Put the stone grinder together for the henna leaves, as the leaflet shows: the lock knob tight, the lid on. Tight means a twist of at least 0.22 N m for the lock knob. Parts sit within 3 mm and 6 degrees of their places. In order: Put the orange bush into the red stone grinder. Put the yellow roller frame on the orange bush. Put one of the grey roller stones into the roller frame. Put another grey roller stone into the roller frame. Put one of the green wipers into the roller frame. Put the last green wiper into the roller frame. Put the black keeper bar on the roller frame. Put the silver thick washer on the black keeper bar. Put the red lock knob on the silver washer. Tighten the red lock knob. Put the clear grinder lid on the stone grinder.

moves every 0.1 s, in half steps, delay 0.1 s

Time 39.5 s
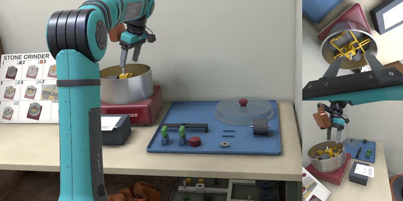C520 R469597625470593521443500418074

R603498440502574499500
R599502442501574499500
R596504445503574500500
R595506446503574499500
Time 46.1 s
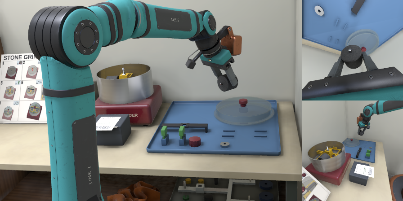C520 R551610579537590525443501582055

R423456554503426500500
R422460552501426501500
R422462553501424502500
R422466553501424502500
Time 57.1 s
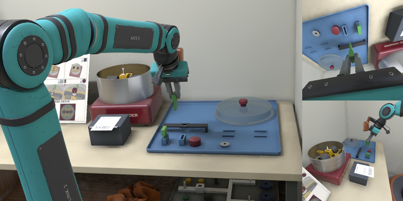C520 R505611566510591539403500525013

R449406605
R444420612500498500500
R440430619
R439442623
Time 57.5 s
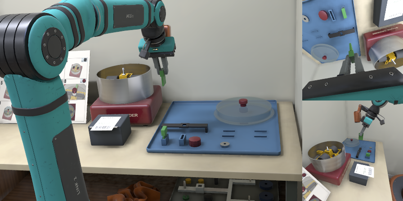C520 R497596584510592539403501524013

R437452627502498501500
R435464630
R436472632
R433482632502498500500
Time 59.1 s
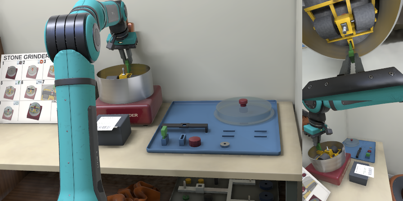C520 R464603653509592539402500521013

hold
hold
R497500496504500499500
R497502496504500501500
R497506496
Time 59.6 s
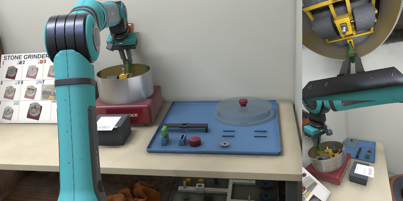C520 R464604653509591540402500521013

R500508498
R500512498
R500512498
R499514496
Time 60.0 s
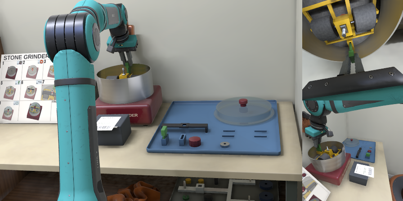C520 R464606653508591541402499521013

R500518498
R500526498
R498532498
R498528498
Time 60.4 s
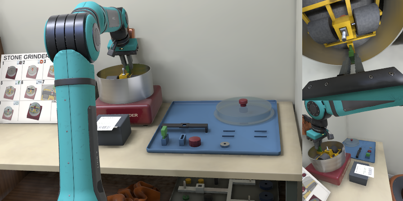C520 R464610653508591541402499521013

R498520498
R500512498
R499508496
hold
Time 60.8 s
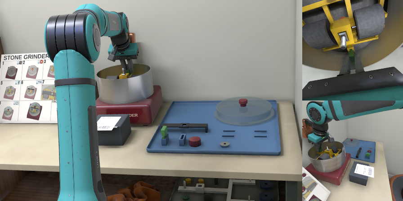C520 R464614653508591541402499521013

R497502496
hold
R498498498
hold
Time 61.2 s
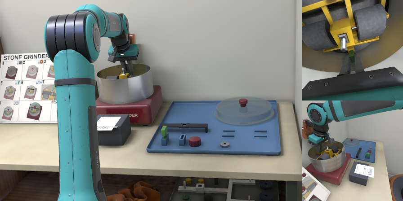C520 R464614653508591541402499521013

hold
R500498498502500500510
R500498498502500500508
hold
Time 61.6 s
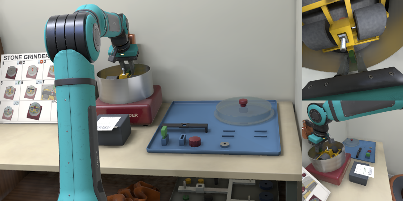C520 R464615653508591541402499521023

hold
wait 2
R500478498
R499458496
R500436492
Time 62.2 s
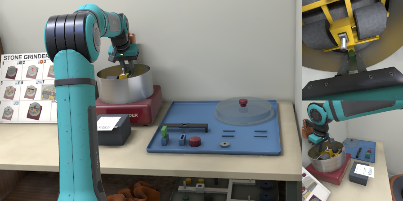C520 R464613653508591541402499521021

R504424481
R512422459
R521426434
R531438402
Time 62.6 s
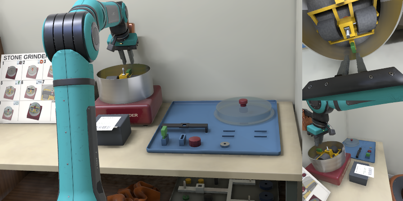C520 R465602649508591541402499521021

R539452378498500500511
R543470361498502500500
R546484354
R548500354498502498500
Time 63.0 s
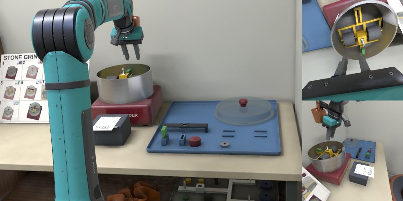C520 R472594629508591541402499522032

R547510353498502498500
R547522355
R547530355
R545542357498502498500
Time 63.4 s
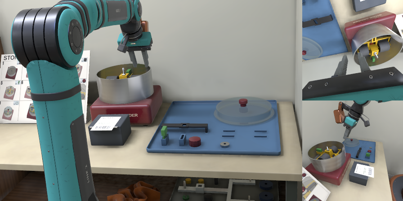C520 R479596607509591540403499523032

R543550360
R542564366498504500500
R541574372
R537590383
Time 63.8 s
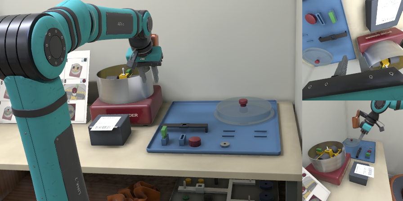C520 R488606581509591540403499524032

R532600398498502499500
R524604420
R518600444
R511582467
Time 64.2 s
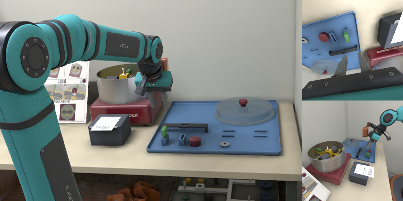C520 R493621566510591539403499525032

R504560483
R502534491
hold
hold
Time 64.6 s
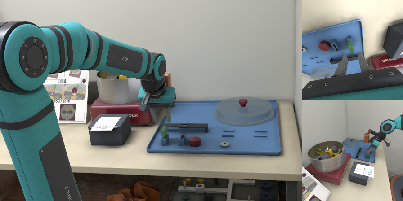C520 R494633562510592539403500525032

hold
R500510500
R500522500
R500534500
R500536498
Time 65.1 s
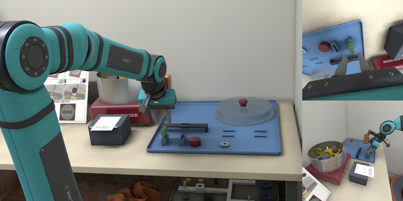C520 R494635562510592539403500525032

R500534498
R500526498
R500516498
R500508498
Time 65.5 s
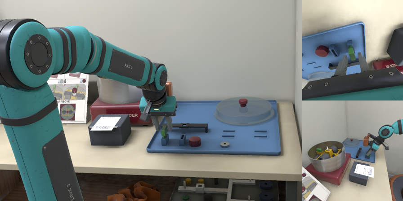C520 R494641562510592539403500525032

R500504498
hold
hold
R500498498500500500468
